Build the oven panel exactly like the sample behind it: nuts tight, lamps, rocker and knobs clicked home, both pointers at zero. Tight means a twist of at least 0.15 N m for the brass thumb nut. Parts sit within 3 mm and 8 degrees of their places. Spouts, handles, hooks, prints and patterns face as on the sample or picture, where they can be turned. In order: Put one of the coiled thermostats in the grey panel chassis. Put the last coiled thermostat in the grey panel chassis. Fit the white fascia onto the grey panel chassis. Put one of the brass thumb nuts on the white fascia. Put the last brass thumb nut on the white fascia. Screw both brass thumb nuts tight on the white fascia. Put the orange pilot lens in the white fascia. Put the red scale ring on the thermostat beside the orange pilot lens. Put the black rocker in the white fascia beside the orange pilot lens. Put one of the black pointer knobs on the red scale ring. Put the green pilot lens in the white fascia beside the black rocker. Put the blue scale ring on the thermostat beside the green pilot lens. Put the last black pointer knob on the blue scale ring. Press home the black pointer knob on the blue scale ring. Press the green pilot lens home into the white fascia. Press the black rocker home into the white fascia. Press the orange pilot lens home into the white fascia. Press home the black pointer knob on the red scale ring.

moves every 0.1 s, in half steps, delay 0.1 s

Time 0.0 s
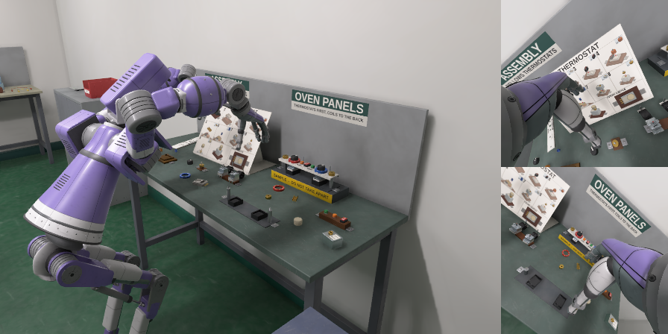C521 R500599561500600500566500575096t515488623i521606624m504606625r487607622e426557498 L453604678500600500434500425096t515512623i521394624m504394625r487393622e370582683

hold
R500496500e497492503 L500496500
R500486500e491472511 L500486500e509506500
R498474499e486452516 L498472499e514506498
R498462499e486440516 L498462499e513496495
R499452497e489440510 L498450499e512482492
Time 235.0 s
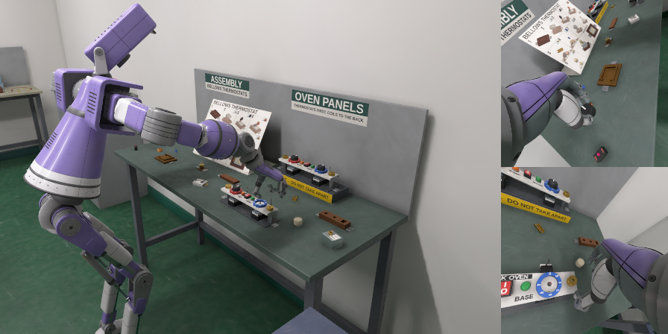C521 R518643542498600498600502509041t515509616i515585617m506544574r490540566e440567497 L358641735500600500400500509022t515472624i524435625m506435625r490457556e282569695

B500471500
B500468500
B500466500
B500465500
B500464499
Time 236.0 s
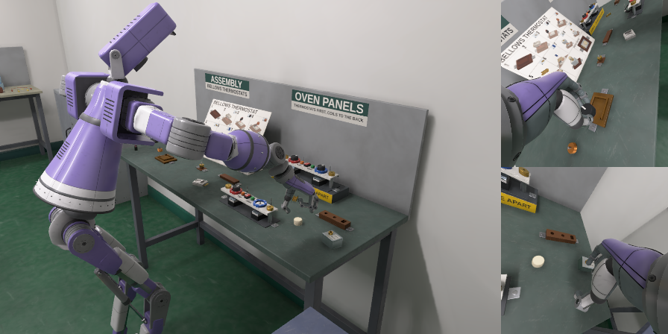C521 R541643515498600498600502509041t515509616i515585617m506544574r490540566e462567471 L381641708500600500400500509022t515472624i524435625m506435625r490457556e304569668

B500457500
B500458500
B500458500
B500458499
B500458499
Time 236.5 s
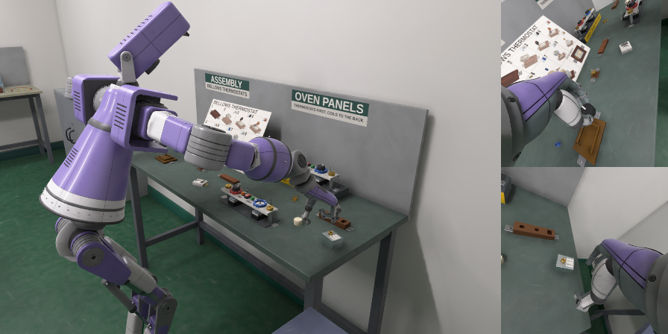C521 R555643498498600498600502509041t515509616i515585617m506544574r490540566e476567454 L395641691500600500400500509022t515472624i524435625m506435625r490457556e318569652

B500457500
B500458500
B500457500
B500459499
B500459499
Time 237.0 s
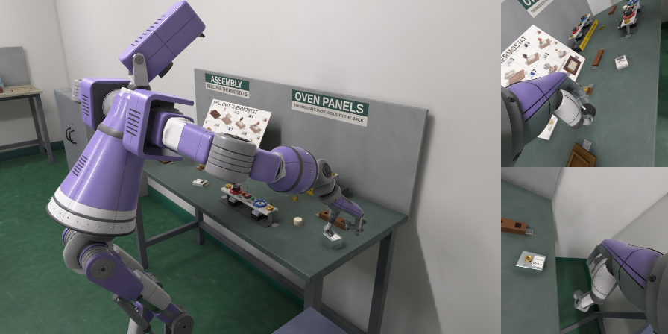C521 R567643483498600498600502509041t515509616i515585617m506544574r490540566e489567437 L408641676500600500400500509022t515472624i524435625m506435625r490457556e332569635

B500461500
L499502502 B500461500
B501462500
B501464499
B500465500
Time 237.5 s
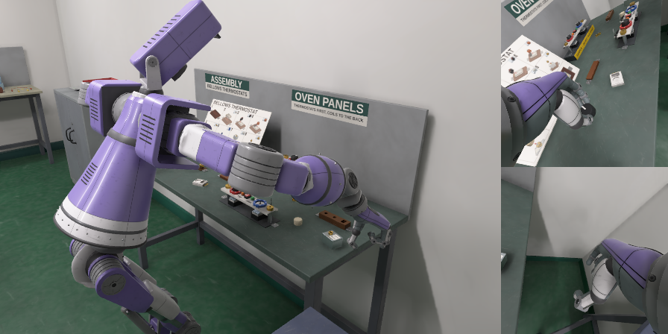C521 R581643465498600498600502509041t515509616i515585617m506544574r490540566e502567421 L422641659500600500400500509022t515472624i524435625m506435625r490457556e345569620

B500467500
B500468500
B500470499
B500472499
B500474500
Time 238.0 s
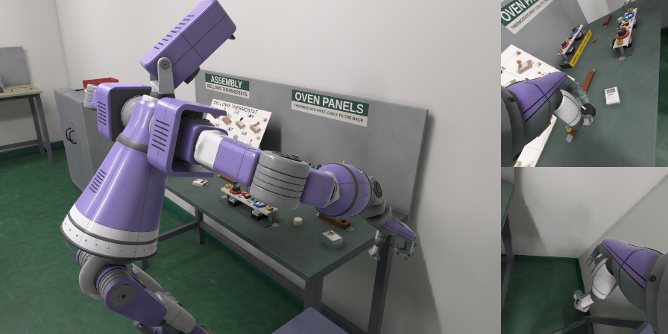C521 R592643452498600498600502509041t515509616i515585617m506544574r490540566e513567408 L433641646500600500400500509022t515472624i524435625m506435625r490457556e356569607

B500477500
B500479500
B500480500
B500482500
B500485500
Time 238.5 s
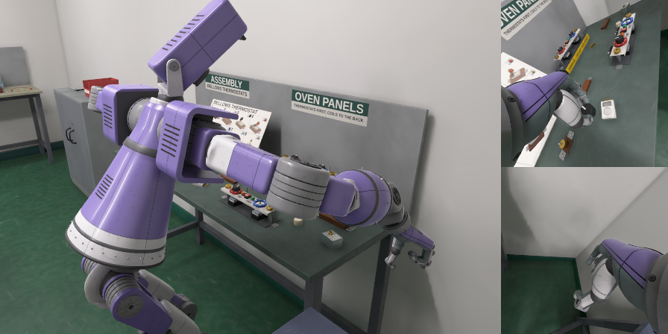C521 R598643444498600498600502509041t515509616i515585617m506544574r490540566e520567399 L439641638500600500400500509022t515472624i524435625m506435625r490457556e364569597

B500488500
B500491500
B500493500
B500495500
hold
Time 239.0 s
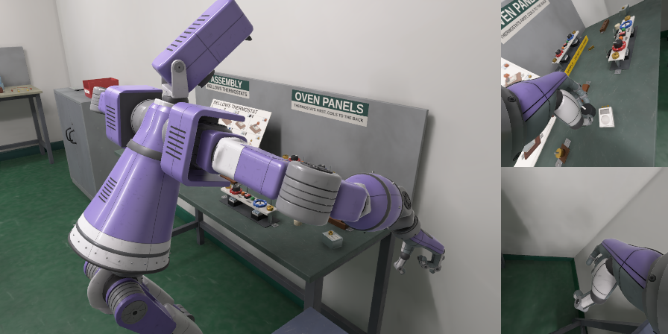C521 R602643439498600498600502509041t515509616i515585617m506544574r490540566e524567394 L443641633500600500400500509022t515472624i524435625m506435625r490457556e367569593

hold
hold
hold
hold
L510500487500498500500
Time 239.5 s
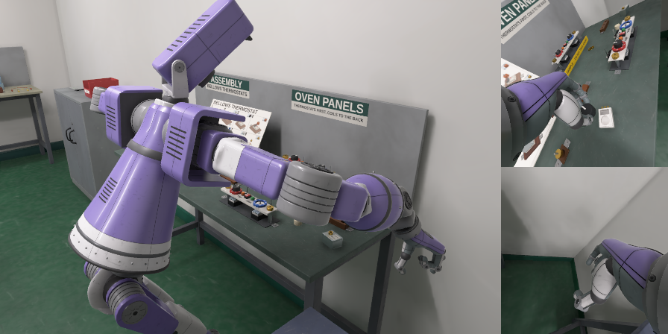C521 R602643439498600498600502509041t515509616i515585617m506544574r490540566e524567394 L443641633500600500400500509022t515472624i524435625m506435625r490457556e368569592

L522500472500496500500
L541500450500494500500
L556500431500492500500
L566498420500490500500
L566498418500490500500
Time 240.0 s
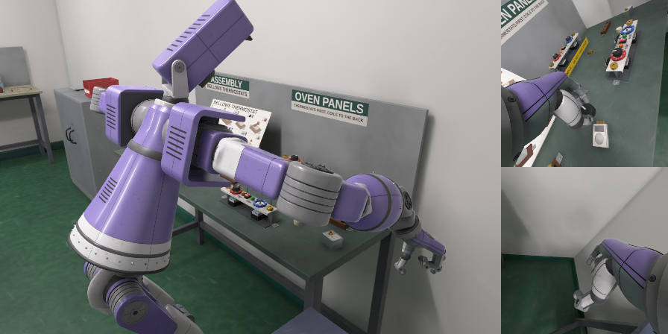C521 R602643439498600498600502509041t515509616i515585617m506544574r490540566e524567394 L453641622500600500400500505022t515472624i524435625m506435625r490457556e368569592

L568500415500490500500
L567500416500490500500
L570500415499490497500
L570500415499488497500
L566500418500488500500
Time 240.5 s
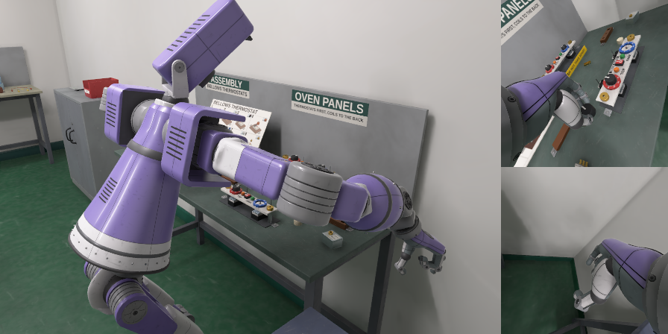C521 R602643439498600498600502509041t515509616i515585617m506544574r490540566e524567394 L471641600500600500400500496022t515472624i524435625m506435625r490457556e375570597

L567500416500488500500e576512535
L569500417500490500500
L568498419500490500500
L566500418498488499500
L567500416498488499500
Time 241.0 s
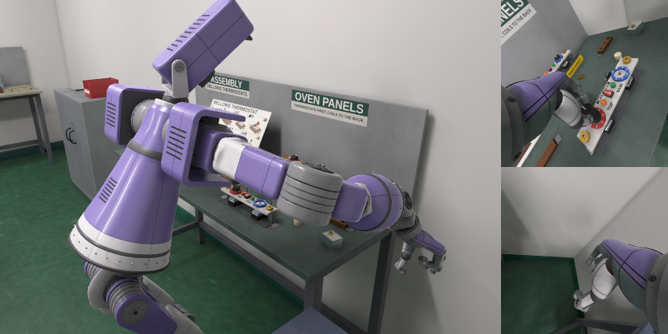C521 R603643439498600498600502509041t515509616i515585617m506544574r490540566e524567394 L488641579499600500401499487022t515472624i524435625m506435625r490457556e395575606

L570500415500490500500e626530508
L569500417501490498500e630528496
L562502423501490498500e619526486
L554506430500492500500
L536516455500494500500
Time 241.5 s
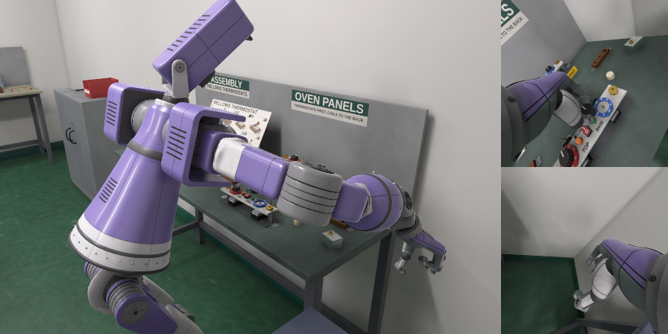C521 R603643439498600498600502509041t515509616i515585617m506544574r490540566e524567394 L504641561500600500402500478022t515472624i524435625m506435625r490457556e425582607

L516524479
L504520495
L500512500
hold
L500502500
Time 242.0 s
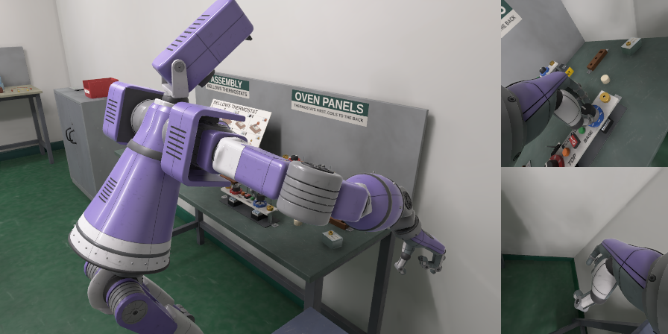C521 R602643439498600498600502509041t515509616i515585617m506544574r490540566e524567394 L509646555500600500403500476022t515472624i524435625m506435625r490457556e434587604

L500502500
hold
hold
hold
L499506502497504501500t502481494i498509498
L497512503497506501500
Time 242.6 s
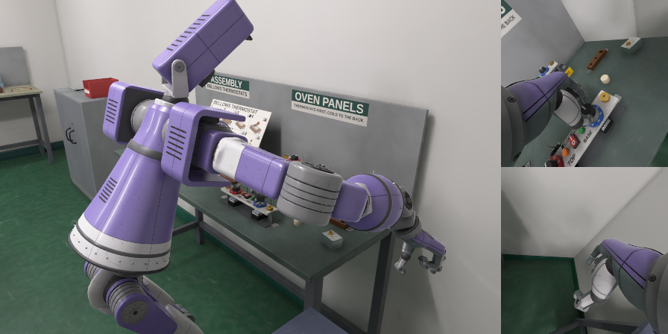C521 R602643439498600498600502509041t515509616i515585617m506544574r490540566e524567394 L509646555500600500403500476022t515472624i524435625m506435625r490457556e434587604

L497514503
L499512502500502500500
L502510501
L500508500
L500508500
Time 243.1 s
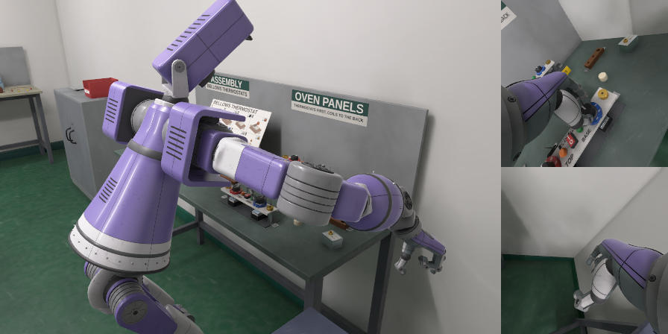C521 R602643439498600498600502509041t515509616i515585617m506544574r490540566e524567394 L509649555500600499402499479022t516472624i524434625m506434625r490457556e432588604

hold
L500502500
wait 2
Lt500491498i499505499m500505499
Lt500501500i500501500m500501500
Li500499500m500499500
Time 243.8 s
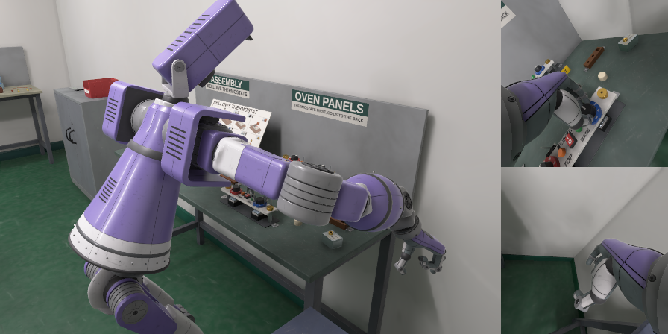C521 R602643439498600498600502509041t515509616i515585617m506544574r490540566e524567394 L509650555500600499402500479023t516472624i523434626m506434625r490457556e432589604

Lt500501500i500498500m500498500
Lt500501500i500497500m500497500
Lt500502500i500497500m500497500
Lt500505500i500496500m500496500r500501504
Lt500504500r500503506
Lr500502508
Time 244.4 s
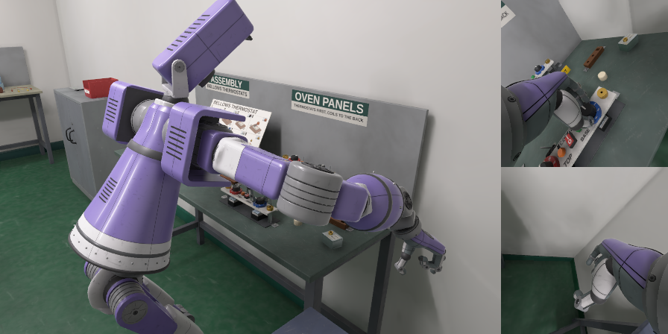C521 R602643439498600498600502509041t515509616i515585617m506544574r490540566e524567394 L509650555500600499402499479031t516476624i524430626m506430625r490457556e432589604

Lm500499500
L500496500r500500504
L500488500
L500478500r500500502
L500468500
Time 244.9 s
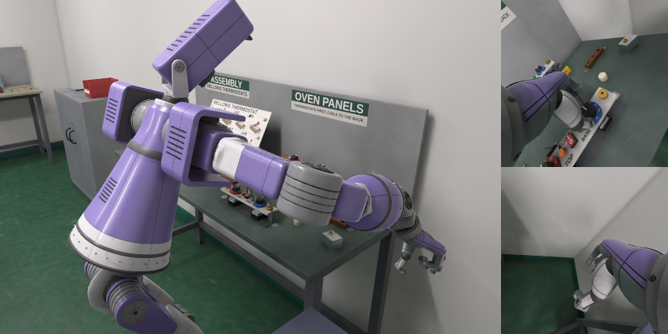C521 R602643439498600498600502509041t515509616i515585617m506544574r490540566e524567394 L509649555500600499402499479036t515479624i524428626m506428625r490460565e432589604

L500470500e504478506
L500482500
L500492500
hold
hold
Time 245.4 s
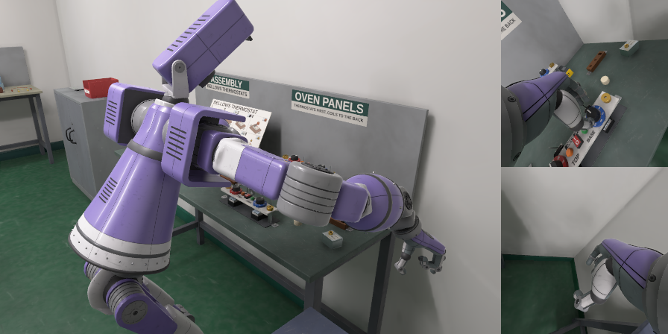C521 R602643439498600498600502509041t515509616i515585617m506544574r490540566e524567394 L509643555500600499402500479036t515479624i524428626m506428625r490460566e433585605

hold
Lt504498501i500495500m500499500
Lt527486498i502477499m500488502r500501507
Lt547465486i502455492m500468503r498492533
Lt548446469i503439475m499435488r495450553
Lt523437457i501453474m498435477r492406532
Lt497448460i500476482m498452474r494404498
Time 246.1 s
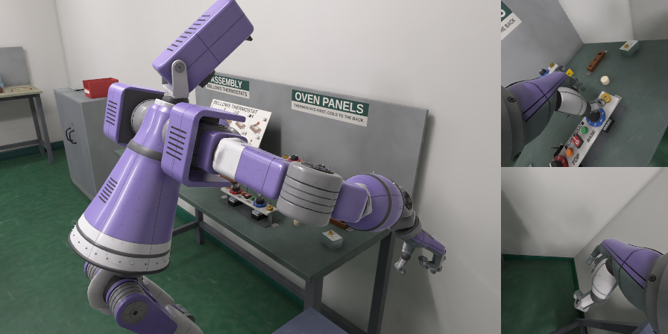C521 R602643439498600498600502509041t515509616i515585617m506544574r490540566e524567394 L509643555500600499402499479043t552459619i526395623m506406629r490459587e433585605

Lt485469477i500492492
Lt492490493i499501502m499495495
Lt496505505i494522518m499522516r500504503
Lt493521512i490556529m499569521r503549521
Lt482535512i492579522m501600490r506591502
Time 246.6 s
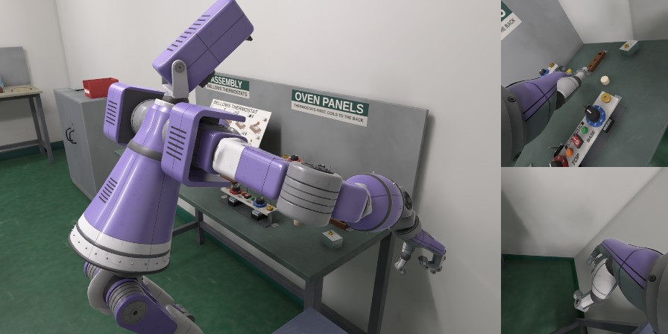C521 R602643439498600498600502509041t515509616i515585617m506544574r490540566e524567394 L509643555500600499402500479027t560400577i525364605m504352607r482358600e433585605

Lt470544502i497569507m502582459r507591464
Lt471538494m502542451r505555451
Lt481524493i501516497
Lt490512496
Lt496504498r500500494
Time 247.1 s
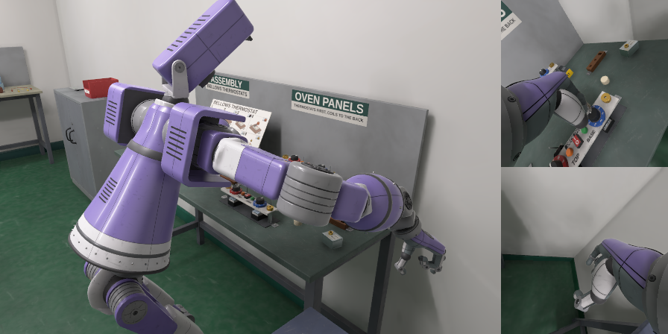C521 R602643439498600498600502509041t515509616i515585617m506544574r490540566e524567394 L509643555500600499402499479000t526451583i517449625m506456577r490460573e433585605

L500500500499502497500t497502499i500503499r500499495
L499500502499502493500
L497500503499502484500
L495500502499502473500
L493502501499504469500
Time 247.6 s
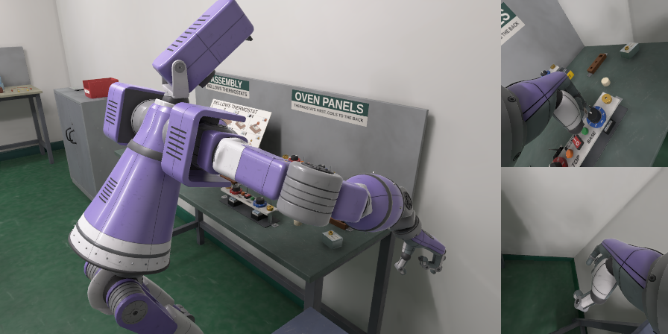C521 R603643439498600498600502509041t515509616i515585617m506544574r490540566e524567394 L509643555503600499402503480000t521455581i517452625m506456575r490460566e430586606

L493504501496504470500
L495506502497502474500
L497508501498502481500
L497508501499502488500
L499506502
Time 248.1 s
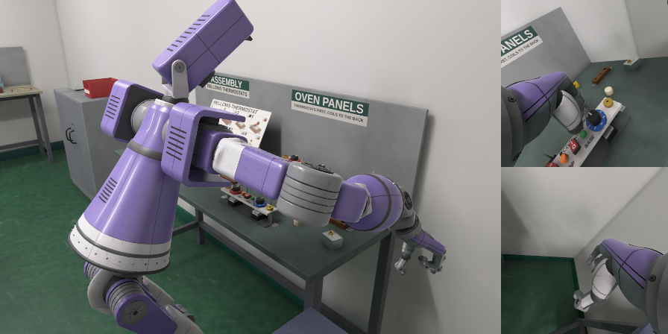C521 R602643439498600498600502509041t515509616i515585617m506544574r490540566e524567394 L508644555528596497405527482000t521455581i517452624m506456574r490460566e418592605

L500504500
hold
hold
hold
L502508501
L503514499
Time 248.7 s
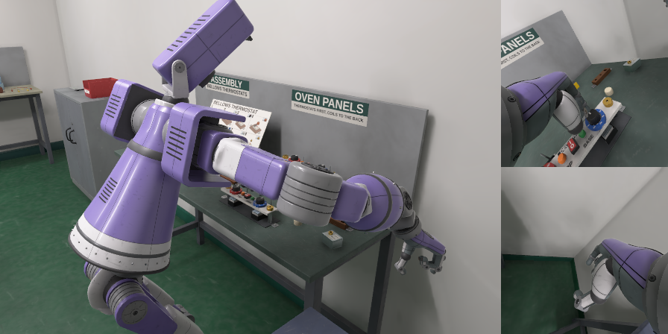C521 R602643439498600498600502509041t515509616i515585617m506544574r490540566e524567394 L508645556530595496406529482000t521455581i517452624m506456574r490460566e416593605

L501518498
L500516500
L499516502
L499520502
L499526502e503508497
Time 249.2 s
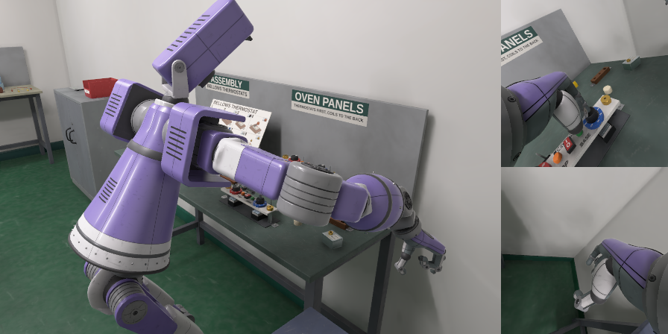C521 R602643439498600498600502509041t515509616i515585617m506544574r490540566e524567394 L509648555531595496406530483000t521455581i517453624m506456574r490460566e416595604

L497532501e504508495
L497534501
L497538501
hold
L497538501499498506500
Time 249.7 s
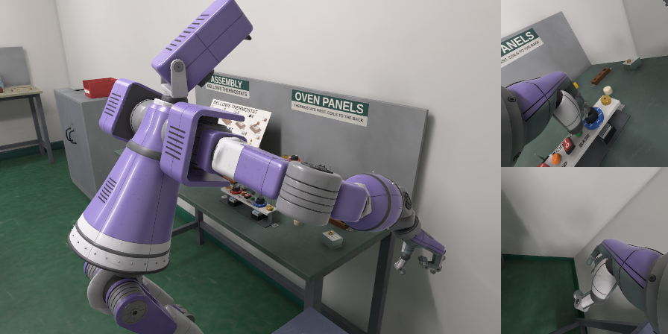C521 R602643439498600498600502509041t515509616i515585617m506544574r490540566e524567394 L509648555533594497407532483000t521455581i517453624m506456574r490460566e416595604

hold
hold
L497528501
L497518503i500499500
L495498506i500501500
L491480511
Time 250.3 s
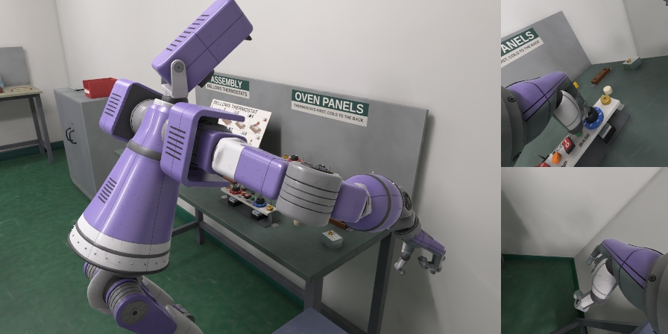C521 R602643439498600498600502509041t515509616i515585617m506544574r490540566e524567394 L509648555532595497407531483000t521455581i517452624m506456574r490460566e416595604

L480478528i500501500
L469488539
L469508539
L478522525e467490500
L490524513
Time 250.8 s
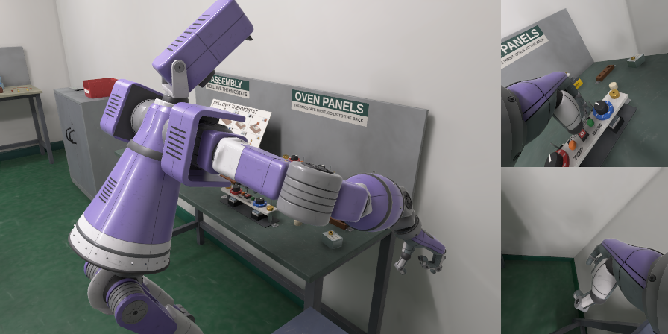C521 R602643439498600498600502509041t515509616i515585617m506544574r490540566e524567394 L503646562530595497406529482000t521455581i517452625m506456574r490460566e407590605

L496518505
L499516502
L500516500
L500516500
L501518498
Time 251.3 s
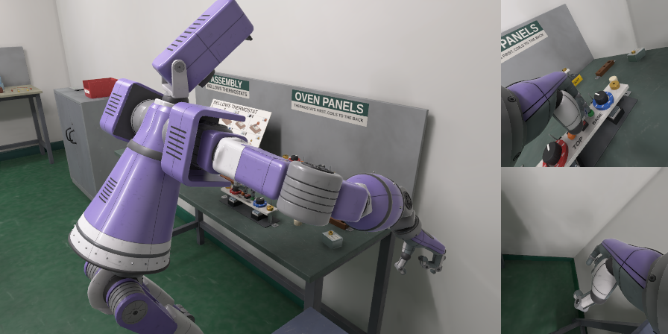C521 R602643439498600498600502509041t515509616i515585617m506544574r490540566e524567394 L502651564530595497406529482000t521455581i517452625m506456574r490460566e406591605

L498524499
L498528499
L498532499
L498534499
Li500499500
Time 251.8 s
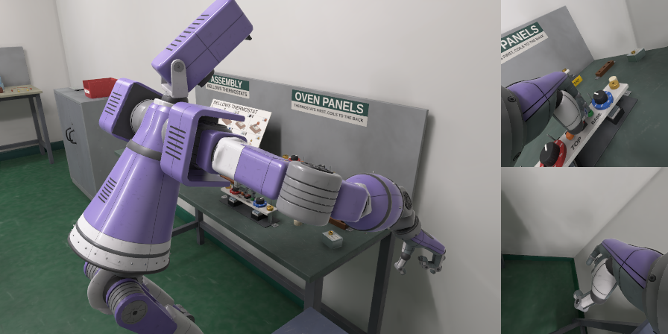C521 R602643439498600498600502509041t515509616i515585617m506544574r490540566e524567394 L502651564532595497407531483000t521455580i517453624m506456574r490460566e405592604

hold
hold
L496536500
Li500499501
hold
Li499497501
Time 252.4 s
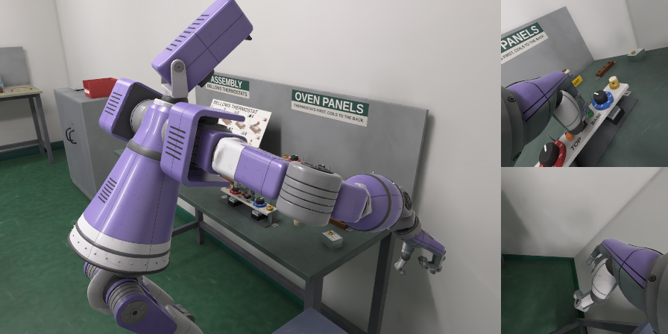C521 R602643439498600498600502509041t515509616i515585617m506544574r490540566e524567394 L502651564532595497407531483000t521456580i517454624m506456574r490460566e405592604

hold
Li500499500
Li500498501
L497528501
L496518500i499497501
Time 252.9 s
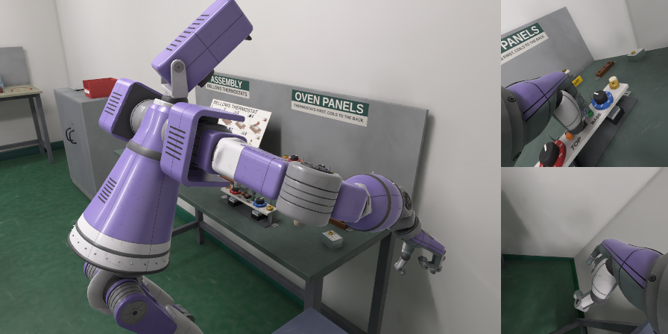C521 R602643439498600498600502509041t515509616i515585617m506544574r490540566e524567394 L502651564533595497407532483000t521456580i517452624m506456574r490460566e405592604

L495498502i499498501
L492480507i500499500
L485478522
L476488533i500501500e463468503
L477504527
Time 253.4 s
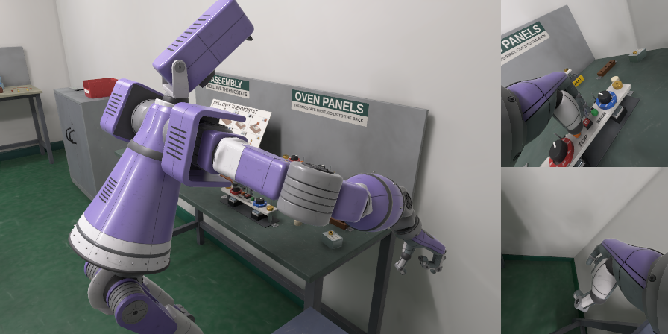C521 R603643439498600498600502509041t515509616i515585617m506544574r490540566e524567394 L500648566530595497406529482000t521456580i517453624m506456574r490460566e403590605

L490510513
L498514504
L500516500
L500518500i500501500
L500518500
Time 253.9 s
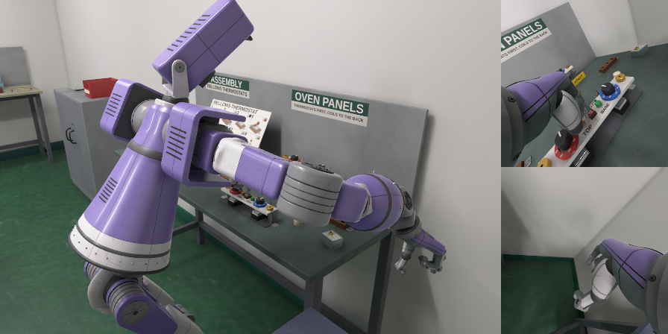C521 R603643439498600498600502509041t515509616i515585617m506544574r490540566e524567394 L497651569530595497406529482000t521456580i517451625m506456574r490460566e399588604

L498524499
L498530499
L498534499
L498536499i500498501
L498538499
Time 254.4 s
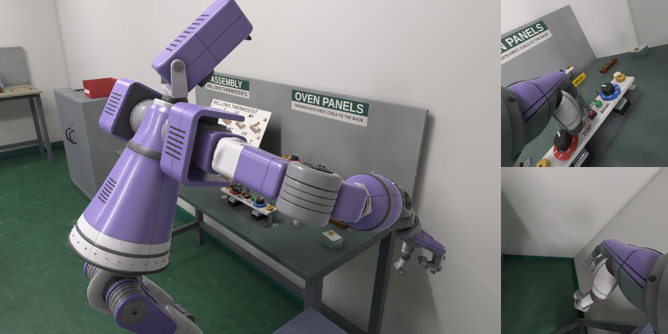C521 R602643439498600498600502509041t515509616i515585617m506544574r490540566e524567394 L498651569532595497407532483000t521456580i517453624m506456574r490460566e399589604

hold
hold
L498530499
L496518498
L497500501i500498501
L495482506
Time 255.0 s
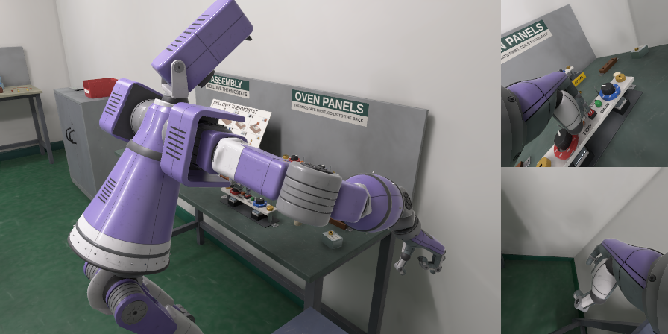C521 R602643439498600498600502509041t515509616i515585617m506544574r490540566e524567394 L497651569532595497406530482000t521456580i517451625m506456574r490460566e398589604

L484478521
L472488531i500501500
L477504527
L489512515
L500514504
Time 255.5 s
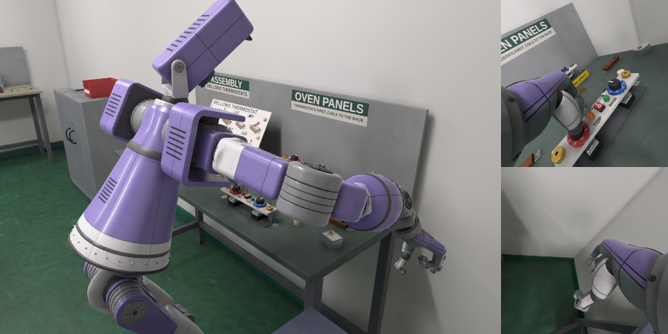C521 R602643439498600498600502509041t515509616i515585617m506544574r490540566e524567394 L493649574530595497406529482000t521456580i517452625m506456574r490460566e392584603

L502514501
L501516498
L498518499
L498524499
L497528501i500501500e508506502
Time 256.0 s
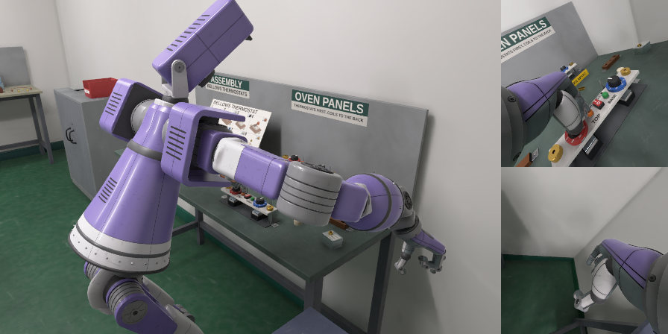C521 R602643439498600498600502509041t515509616i515585617m506544574r490540566e524567394 L493651574531595497406530482000t521456580i517452625m506456574r490460566e392585603

L497532501
L497534501
L496534500
hold
Li499498501
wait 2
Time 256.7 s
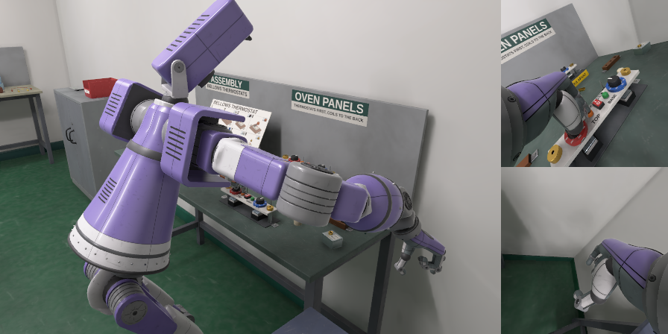C521 R602643439498600498600502509041t515509616i515585617m506544574r490540566e524567394 L493651574532595497407531483000t521456580i517453624m506456574r490460566e393585603

L496536500
L497538501
Li499500500
Li499500500
Li500499500
Li499497501
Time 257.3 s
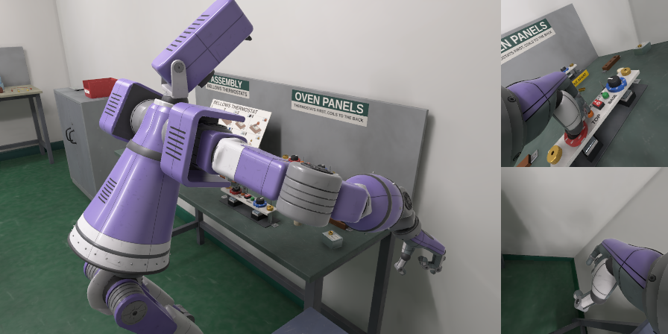C521 R602643439498600498600502509041t515509616i515585617m506544574r490540566e524567394 L494651575532595497407532483000t521456580i517454624m506456574r490460566e393585603

L494536499i499498501
L494528499i499496501
L494518499i499497501
L496496500
L497476503i499496501
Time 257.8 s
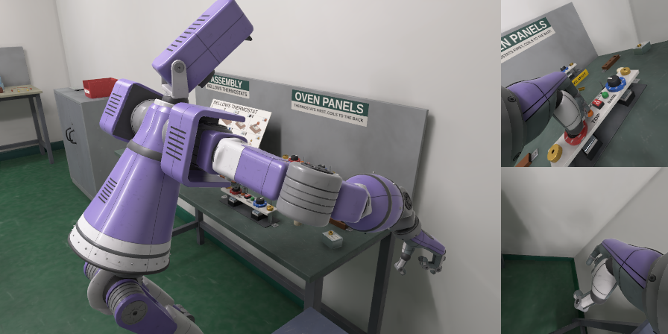C521 R602643439498600498600502509041t515509616i515585617m506544574r490540566e524567394 L493651574531595497406530482000t521456580i517451625m506456574r490460566e393585603

L491466514i500499500
L480466524i500502499
L470484537
L468498540i500502500
L478508529i500501500
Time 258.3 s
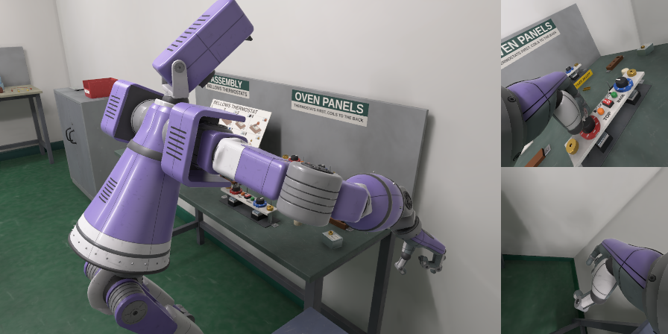C521 R602643439498600498600502509041t515509616i515585617m506544574r490540566e524567394 L488645580530595497406529482000t521456580i517451624m506456574r490460566e386579602

L490512513
L497514501
L500516500
L500518500
L500520500i500501500
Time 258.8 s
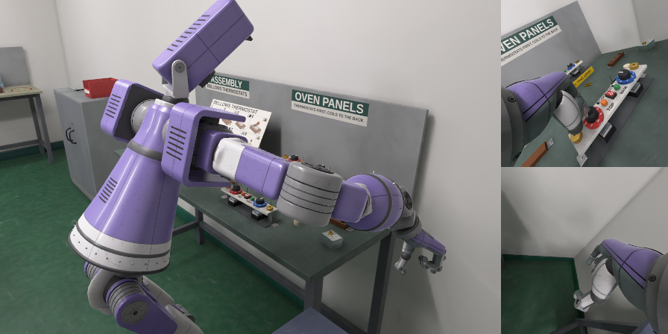C521 R603643439498600498600502509041t515509616i515585617m506544574r490540566e524567394 L486648583531595497406530482000t521456580i517452625m506456574r490460566e383579601

L498526499i500501500
L498532499
L498534499i500501500
L497538501
hold
